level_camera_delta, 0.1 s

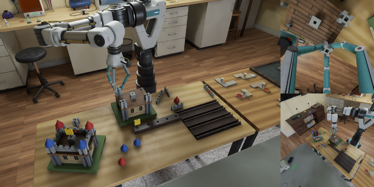R -135 579 787, -5 100 -1, -93 -5 -37, 24, tips 0 -15 198, 17 8 199, -18 9 199. Base. Camera 720, -2 61 79, 100 4 0

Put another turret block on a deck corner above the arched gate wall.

R501502500500500500485t500505499i484495495m516494495 B500500500
